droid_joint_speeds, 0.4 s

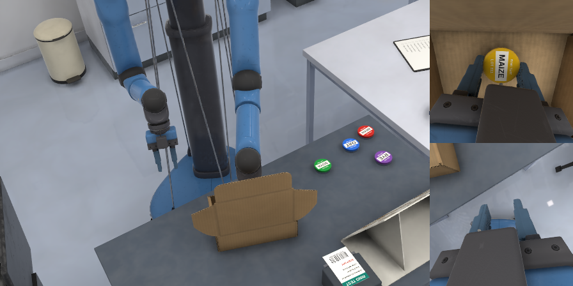R joints -25 0 116 -5 -95 13, 471 -59 146, 36 6 -93, 17 -99 0, 40. L joints -1 23 67 -1 -74 3, 633 206 36, 27 1 -96, 2 -100 0, 56. Torso joints 724. Base. Camera 1687 249 1412, -72 -9 -69, -2 99 -11

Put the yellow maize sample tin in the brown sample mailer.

[0.00, 0.00, 0.00, 0.00, 0.00, 0.00, 0.58, 0.01, 0.01, -0.10, 0.02, 0.10, -0.01, 0.25, 0.000, 0.000, 0.000, 0.000]
